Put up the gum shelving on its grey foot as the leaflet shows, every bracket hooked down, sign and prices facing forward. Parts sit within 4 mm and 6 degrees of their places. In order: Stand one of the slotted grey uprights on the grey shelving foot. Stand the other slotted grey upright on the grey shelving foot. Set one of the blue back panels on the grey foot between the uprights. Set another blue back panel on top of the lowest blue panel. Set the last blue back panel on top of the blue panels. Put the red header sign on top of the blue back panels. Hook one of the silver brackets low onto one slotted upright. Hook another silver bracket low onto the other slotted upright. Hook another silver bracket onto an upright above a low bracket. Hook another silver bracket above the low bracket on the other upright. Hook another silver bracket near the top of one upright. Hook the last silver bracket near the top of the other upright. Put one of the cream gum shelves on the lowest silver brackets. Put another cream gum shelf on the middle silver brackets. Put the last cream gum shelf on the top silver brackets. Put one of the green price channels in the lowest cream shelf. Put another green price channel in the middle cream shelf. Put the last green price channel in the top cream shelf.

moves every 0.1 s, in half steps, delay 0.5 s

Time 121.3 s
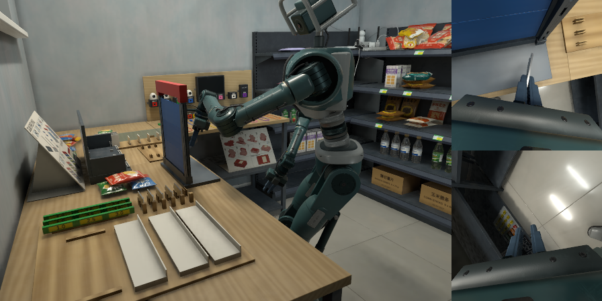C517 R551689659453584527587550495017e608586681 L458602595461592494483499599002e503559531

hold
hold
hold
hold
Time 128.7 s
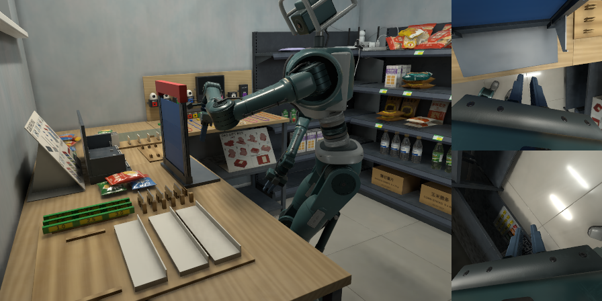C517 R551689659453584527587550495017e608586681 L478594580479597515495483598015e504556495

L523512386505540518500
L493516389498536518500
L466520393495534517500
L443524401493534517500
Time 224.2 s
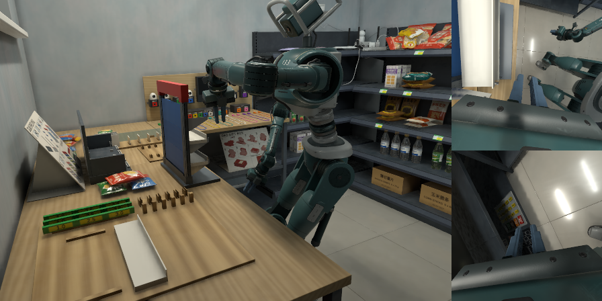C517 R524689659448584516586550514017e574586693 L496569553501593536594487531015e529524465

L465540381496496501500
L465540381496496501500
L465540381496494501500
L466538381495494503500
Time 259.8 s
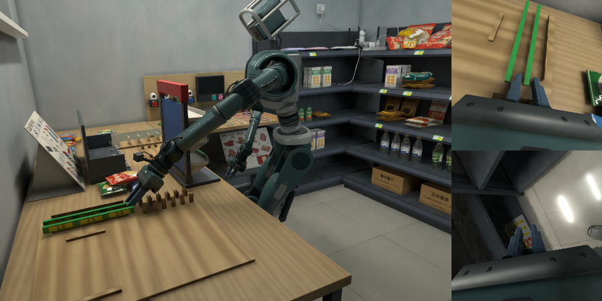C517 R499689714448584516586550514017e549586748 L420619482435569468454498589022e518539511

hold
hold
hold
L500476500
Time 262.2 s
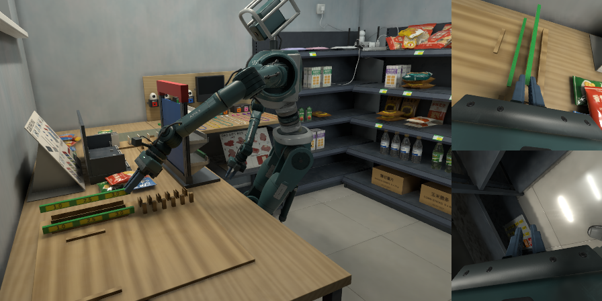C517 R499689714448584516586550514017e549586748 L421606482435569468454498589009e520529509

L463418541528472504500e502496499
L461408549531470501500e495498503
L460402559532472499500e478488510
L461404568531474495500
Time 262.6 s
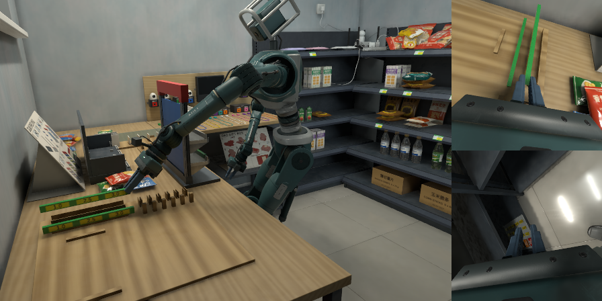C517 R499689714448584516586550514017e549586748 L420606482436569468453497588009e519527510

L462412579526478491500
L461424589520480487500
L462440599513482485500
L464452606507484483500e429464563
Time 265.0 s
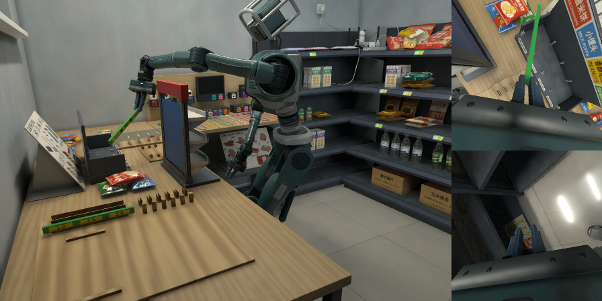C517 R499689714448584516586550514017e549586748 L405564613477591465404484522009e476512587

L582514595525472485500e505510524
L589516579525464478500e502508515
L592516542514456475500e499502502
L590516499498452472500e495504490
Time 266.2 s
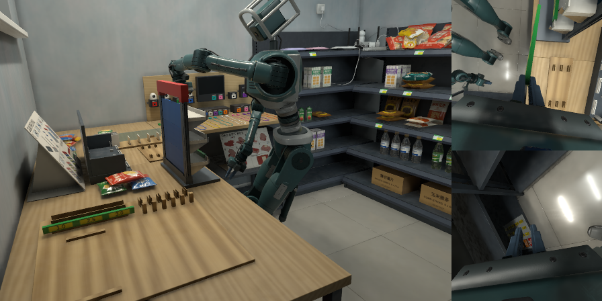C517 R499689714448584516586550514017e549586748 L451572646517594471406506466009e477513596

L499496448482496497500
L499500481
L499500498498500499500
hold
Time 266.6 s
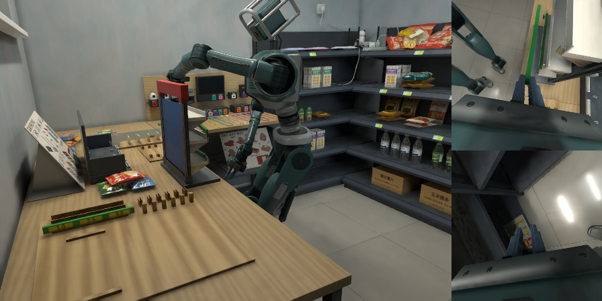C517 R499689714448584516586550514017e549586748 L456573615531574441411501455009e477508587

hold
L486498492500502500500
L472498483501502502500
L475504484
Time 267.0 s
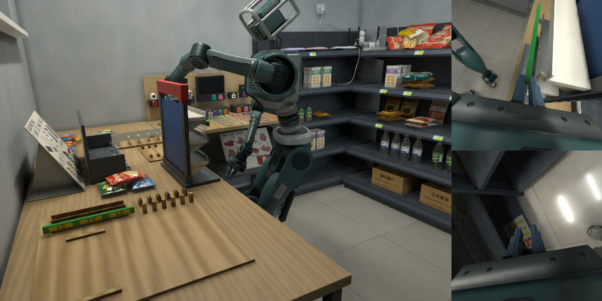C517 R499689714448584516586550514017e549586748 L455573606534567434412497453009e477508585

L484510489499502502500
L493514494
L499516498
hold
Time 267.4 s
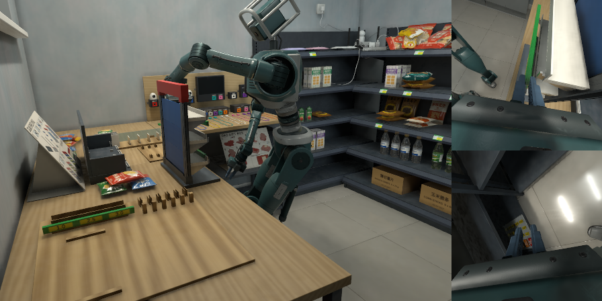C517 R499689714448584516586550514017e549586748 L453573605533567434412497453009e477509585

L500504500
hold
hold
L505504491502500501500
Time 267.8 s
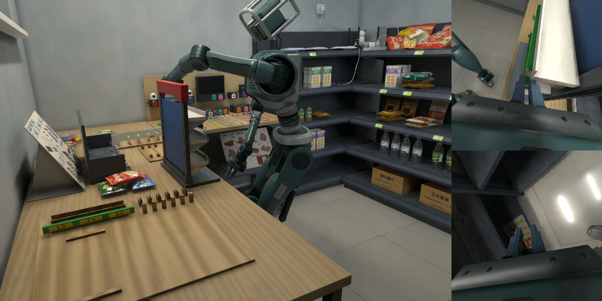C517 R499689714448584516586550514017e549586748 L450575603532567433411497454009e476510585

L507506483505500504500
L508508481505500504500
L505510485506500502500
L503512488504500501500
L502512492503500503500
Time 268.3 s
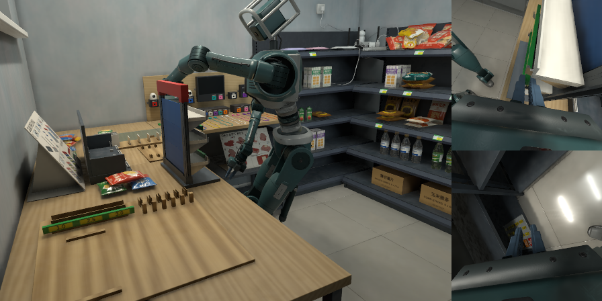C517 R499689714448584516586550514017e549586748 L451576603532568433411496454009e476511584

L501508496
hold
hold
hold
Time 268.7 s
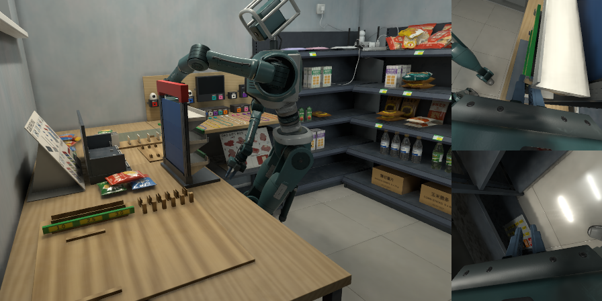C517 R499689714448584516586550514017e549586748 L452578599531571437411497454009e476510578

L498502499502502501513
hold
L501502498502500501500
L500500500
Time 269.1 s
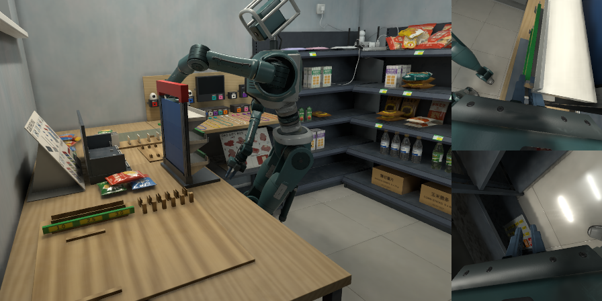C517 R499689714448584516586550514017e549586748 L452579599530571437412496454009e476510578

hold
hold
hold
L490476520e504488522
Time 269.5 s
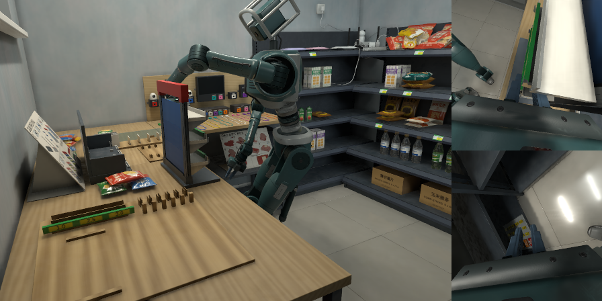C517 R499689714448584516586550514017e549586748 L452580599530572437411496454022e476510578

L475452541502502501500
L451450552507512504500
L426466545514524508500
L396480526517540513500e501500538
L377490507517550513500e502504528
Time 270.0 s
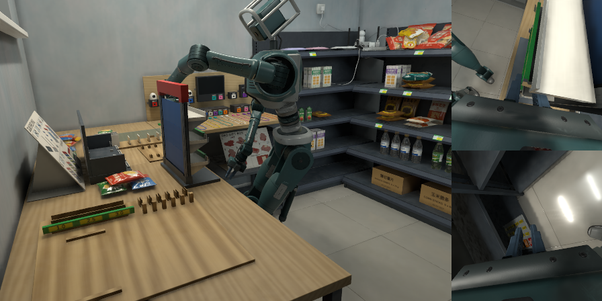C517 R499689714448584516586550514017e549586748 L452579599530572437411497454022e477509579

L370490482514552510500e498512514
L375488459510550507500e494514498
L388486436511544505500
L403488417514538502500
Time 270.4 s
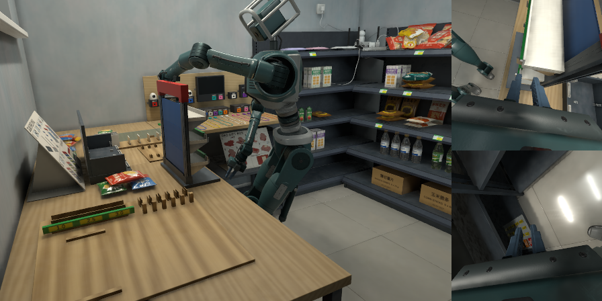C517 R499689714448584516586550514017e549586748 L439570609519577440407496465022e477508588

L423490400517532499500
L442492391518528497500
L464494383516528494500e508492411
L482498378514530494500e512486401
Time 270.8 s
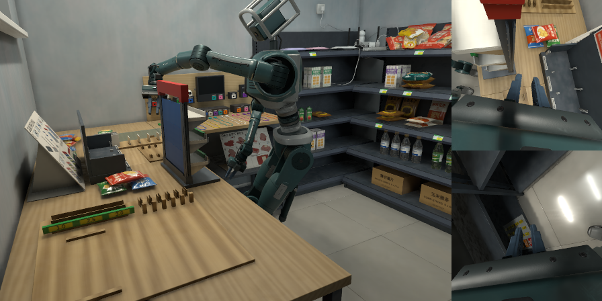C517 R499689714448584516586550514017e549586748 L413567604493584446400491500022e477511589

L500498379512528493500e523488394
L515500379512528493500e532488391
L524504382514528494500
L530506384514526496500
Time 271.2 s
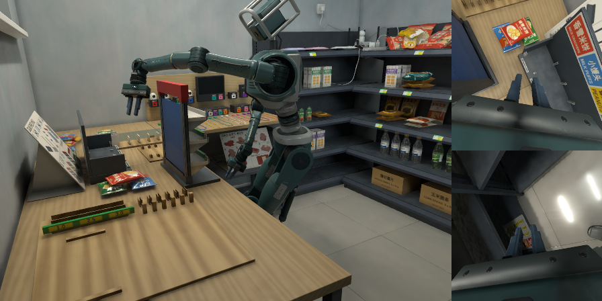C517 R499689714448584516586550514017e549586748 L398565583483590459403492521022e476512573

L536510385513526500500
L540514385512526501500e561508405
L545522390509526505500e565512413
L546532393507526506500e570522418
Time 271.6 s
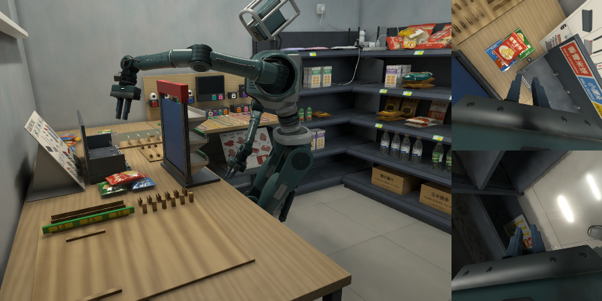C517 R499689714448584516586550514017e549586748 L398565560481593470408493539022e480510556

L547546397504526507500e567530428
L547560403500526508500
L546576414492526506500
L544584423484528504500
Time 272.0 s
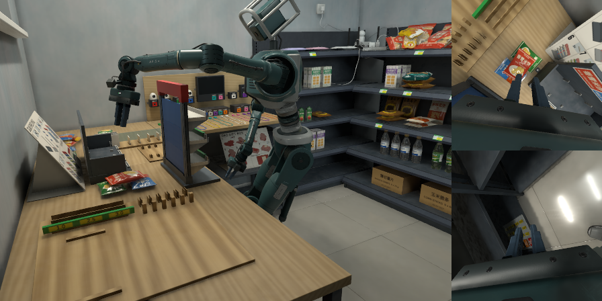C517 R499689714448584516586550514017e549586748 L406567532476596485419489557022e496511529

L541594431479528502500
L542598437477528501500
L535586452479526500500
L527568464484520499500
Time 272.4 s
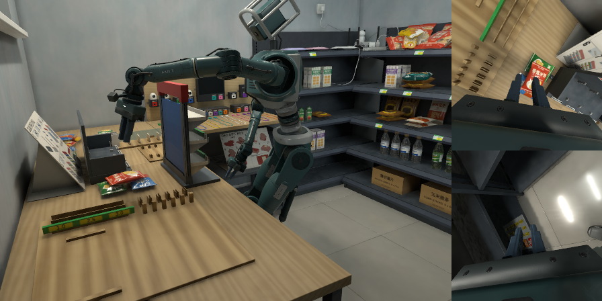C517 R499689714448584516586550514017e549586748 L415578510468594491432484572022e509519516

L516536482492510500500
L506512493
L500500500499500502500
hold
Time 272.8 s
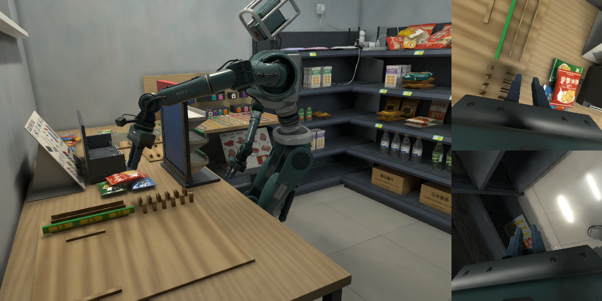C517 R499689714448584516586550514017e549586748 L423595497464592485447493584022e515525512

hold
L500498500
B501505500
B503513501
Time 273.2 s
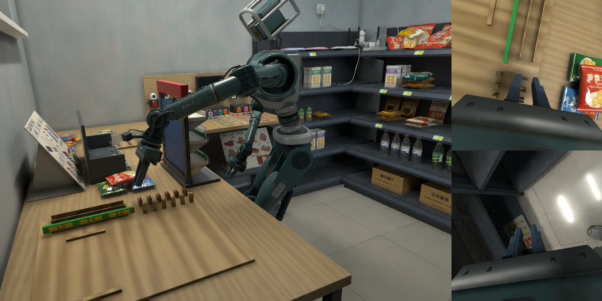C517 R499689714448584516586550514017e549586748 L427605492463591481455500589022e517528510

B505521502
B506527502
B506529502
B506527502
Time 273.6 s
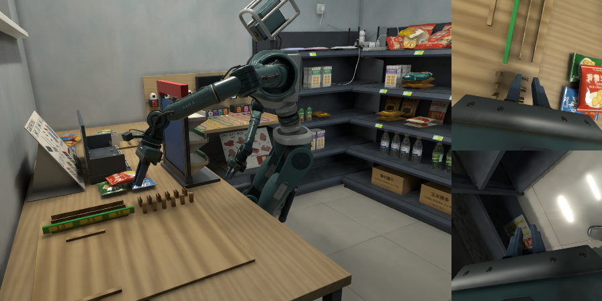C517 R499689714448584516586550514017e549586748 L427605492462591481455500589022e518528510

B505521501
B503514501
hold
hold
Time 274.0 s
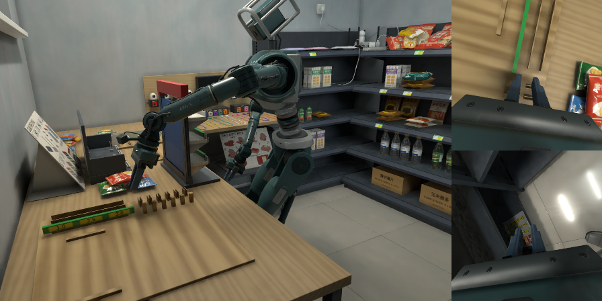C517 R496689704448584515586550514017e547586740 L425604482462591481454500589022e516528502

hold
hold
hold
hold
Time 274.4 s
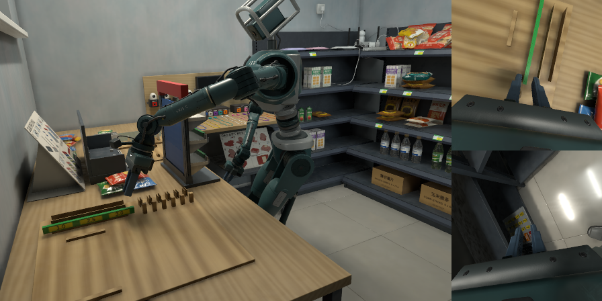C517 R494689695448584515585550515017e544586730 L424605473462591481454499589022e515528492

hold
L502528501
L504550499
L504540499
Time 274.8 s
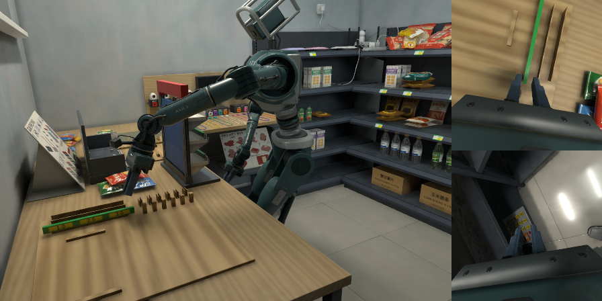C517 R494689696448584515585550515017e544586730 L424605474462591481454500589022e515528492

hold
L502500501
hold
hold
hold
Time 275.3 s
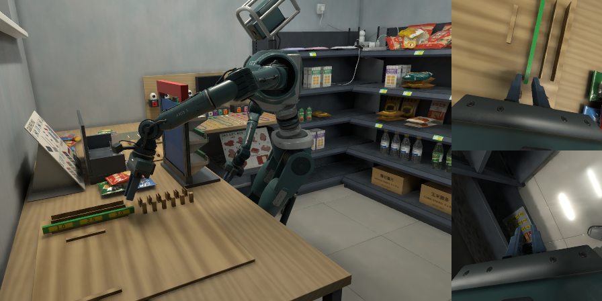C517 R494689696448584515585550515017e544586730 L425611473463591481454500589022e514531493

L495514503499500502500
L491528501501500504500
L493534502
L498530501
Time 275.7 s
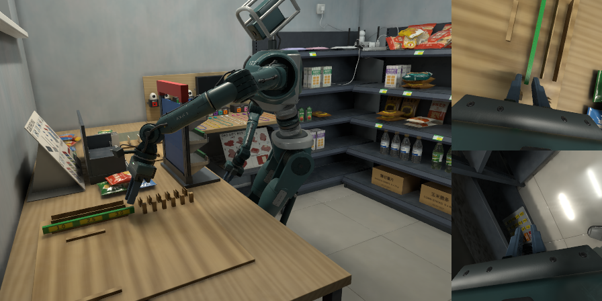C517 R494689696448584515585550515017e544586730 L425612474462591481454500589022e514531493

L500518500
hold
hold
L500498500500500500478
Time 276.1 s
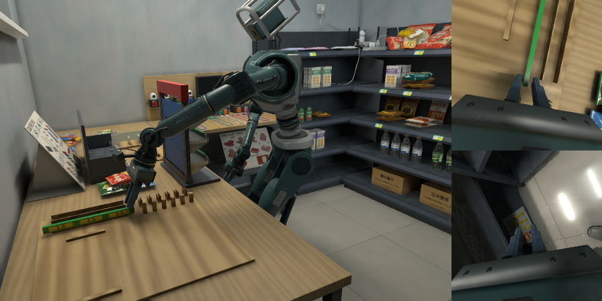C517 R494689696448584515585550515017e544586730 L424615474461590481454499589022e513532493

hold
hold
hold
hold
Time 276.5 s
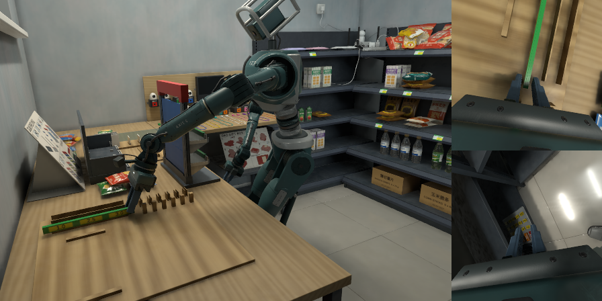C517 R494689696448584515585550515017e544586730 L424619474461590481454498589022e511534494

hold
L500472500
L503442503
L526426516506494495500
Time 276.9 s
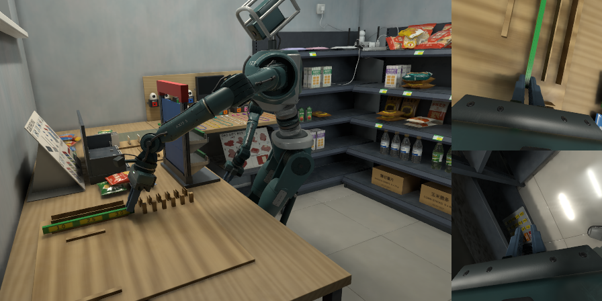C517 R494689696448584515585550515017e544586730 L424618474461590481454498589009e511534494

L554426529511486491500e557466478
L579434543517478486500
L596444555517474484500
L603450561517472484500
L602450563517470486500
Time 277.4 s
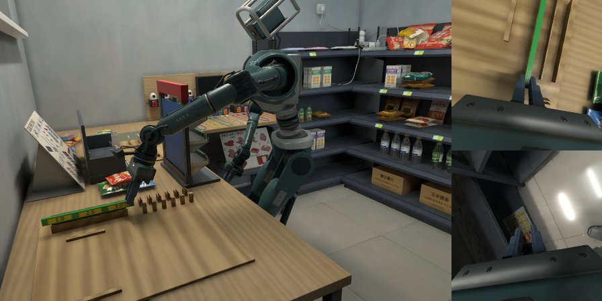C517 R494689696448584515585550515017e544586730 L425611474461590481453498588009e514532493

L602452565516468488500
L602452565514468488500
L600452568514468488500
L597454572514468490500e560528504
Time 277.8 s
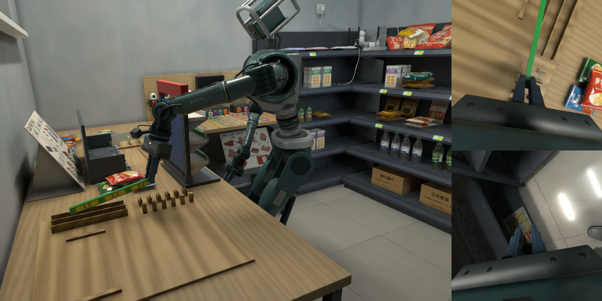C517 R494689696448584515585550515017e544586730 L445595485474596487437494578009e533527486

L594454577513468491500e551532505
L590454582512468489500
L583456590510468486500
L573456597509470486500
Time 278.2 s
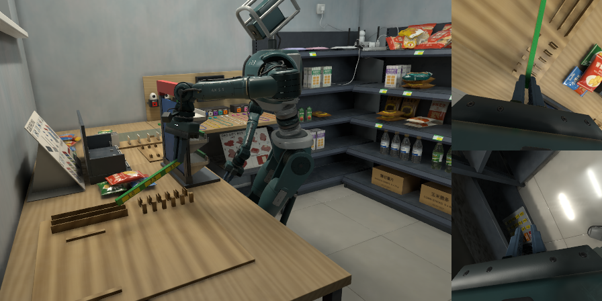C517 R494689696448584515585550515017e544586730 L467585499484598492420492560009e549531485

L558456605505474483500
L545458612501476477500
L529460616494476473500
L513462615488474471500e349406523
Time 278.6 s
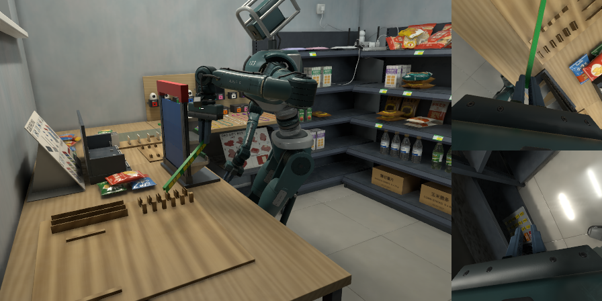C517 R494689696448584515585550515017e544586730 L484576513491599496409493542009e556536485

L493464617483470474500
L476464614480468477500
L462468612479466481500
L453472611477462487500e370426617
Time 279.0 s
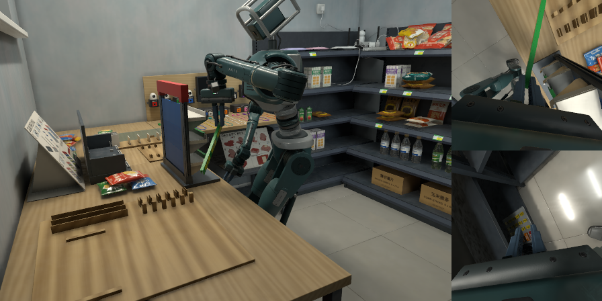C517 R494689696448584515585550515017e544586730 L496566539507600496403507521009e541526485

L443478610475462494500e390438627
L434480605473466500500e409448633
L427484601474470504500e426462634
L421488595474474511500e441472637
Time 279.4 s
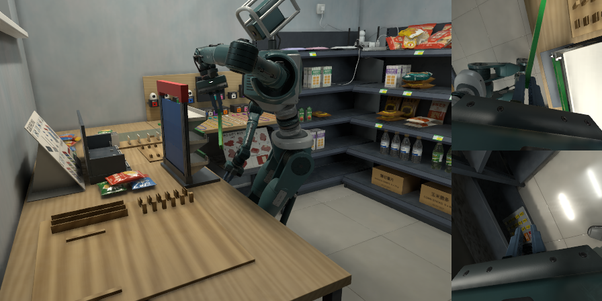C517 R494689696448584515585550515017e544586730 L494559559523596487403523500009e515510495

L412492590474480517500e454482638
L407494585475486522500e466488638
L418496569477492520500e485484625
L434498551482496518500e498486602
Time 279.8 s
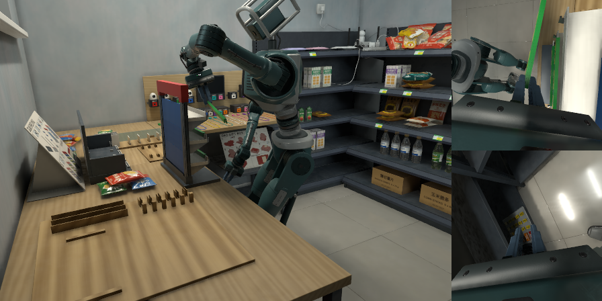C517 R494689696448584515585550515017e544586730 L479554585531591474408523468009e488495528

L460498529490498512500
hold
hold
hold
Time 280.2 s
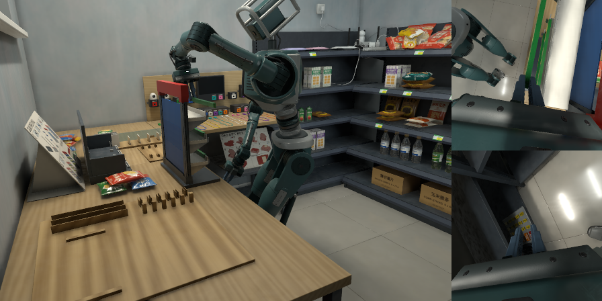C517 R494689696448584515585550515017e544586730 L462552602524589461411504455009e481491556

hold
hold
L499500502
L499502502
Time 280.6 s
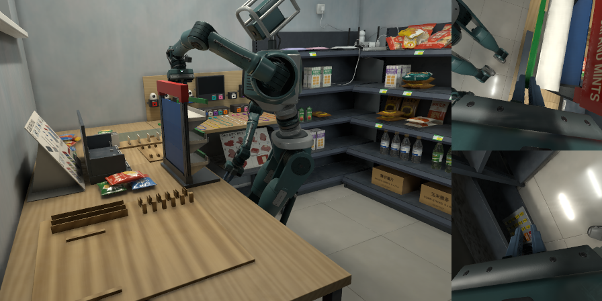C517 R494689696448584515585550515017e544586730 L457552605519588457411497454009e481491564

hold
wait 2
L486498491
L473496485501500502500
L474502484
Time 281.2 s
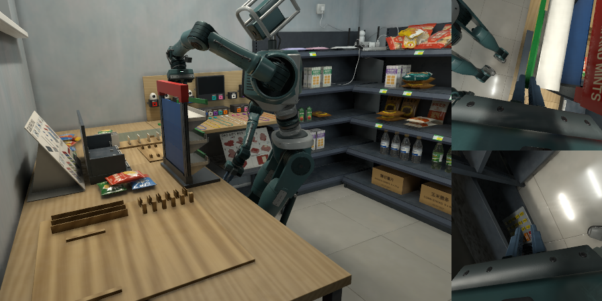C517 R494689696448584515585550515017e544586730 L457552606519588457411497454009e481491564

L483510488
L494514494
L499514498
L501510498
hold
